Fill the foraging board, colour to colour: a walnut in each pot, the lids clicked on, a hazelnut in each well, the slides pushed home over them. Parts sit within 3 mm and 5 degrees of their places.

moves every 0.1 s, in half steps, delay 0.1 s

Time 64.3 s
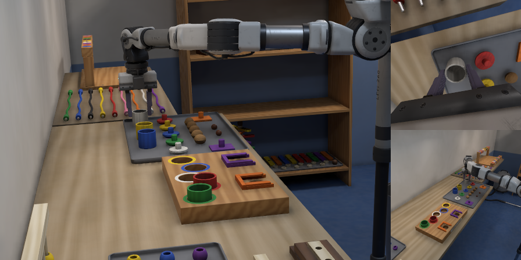C514 R458604734500600500599500515047e521540669

R500486497
R502464494
R507446474
R513440442
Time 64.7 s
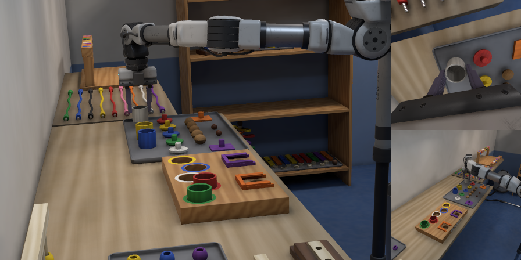C514 R459598732500600500599500515047e521536666

R522448415
R525460402
R526472398
R526480395
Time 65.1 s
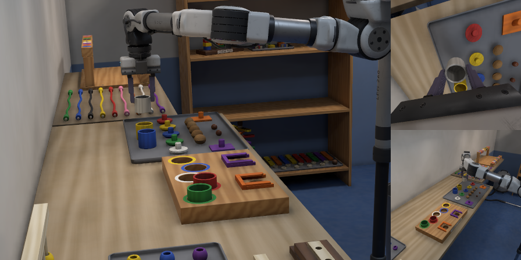C514 R463589712499600500599501515047e525530645

R527488393
R527494393
R527500393e541506411
R527500393e544508417
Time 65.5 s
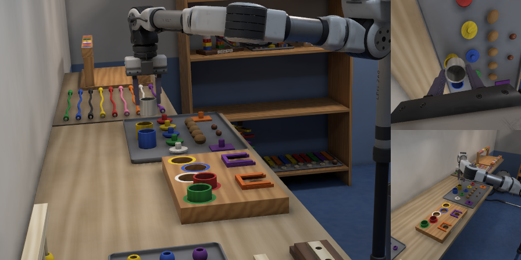C514 R469587689499600500599501515047e534529625

R527502393e550500422
R526500392
R527500393
R527502393
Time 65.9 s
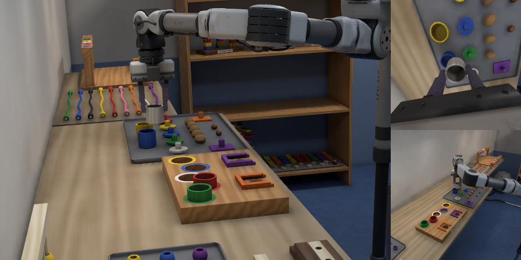C514 R475587667499600500599501515047e545529609

R527504393
R527504393
R526504395
R526504395
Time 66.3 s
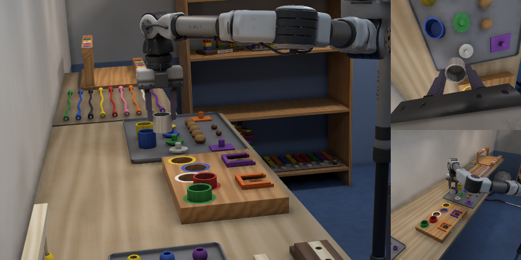C514 R481588644499600500599501515047e558529597

R527504393
R527502393
R527502393
R527504393500500497500
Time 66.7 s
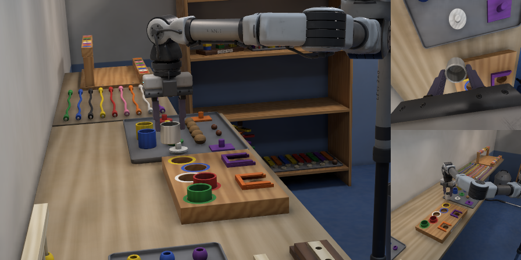C514 R486589622499600500599501515047e571530589

R526506392
R526504392
R526504395
R528504399
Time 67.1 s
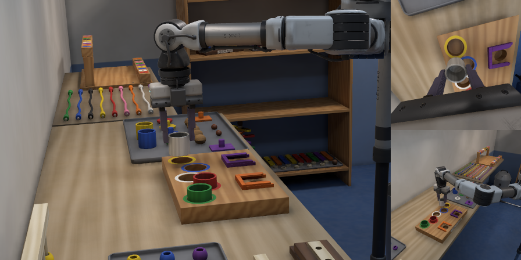C514 R492590599500600501599500515047e581531584

R524504412
R518502431
R510502455
hold
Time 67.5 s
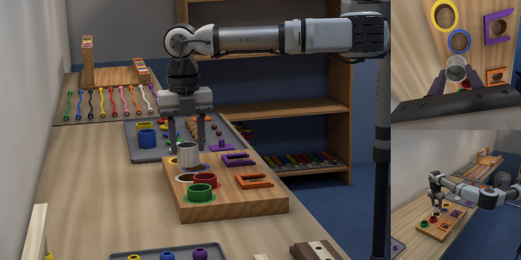C514 R496590584500600501599500515047e586532582

hold
hold
hold
R500516500
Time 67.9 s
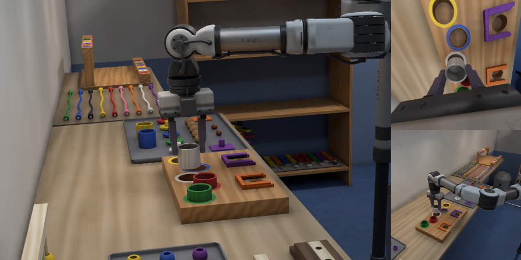C514 R496590583500600500599500515047e586532582

R499534501
R500538503
R500530500
R501526499
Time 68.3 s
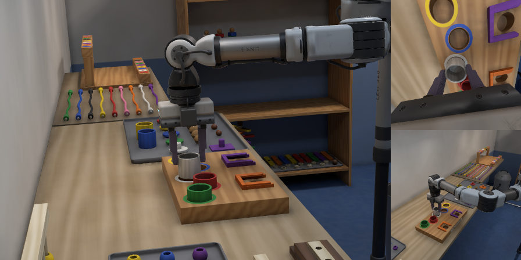C514 R496597584500600500599500515047e586536582

R500526500
R500526500
R500518500500500500500
R500508500
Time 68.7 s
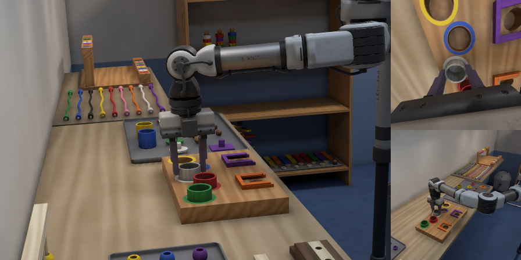C514 R496602583500600500599500515047e586538582

R500502500
hold
hold
R500502500500500500519
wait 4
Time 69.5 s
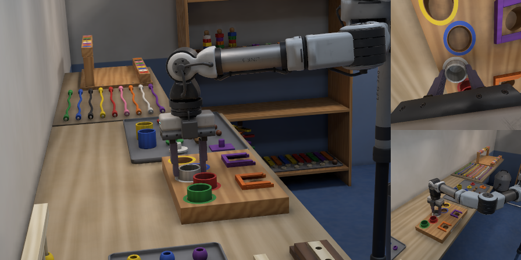C514 R496602583500600500599500515058e586538582

hold
R500486500
R500462500
R493446520
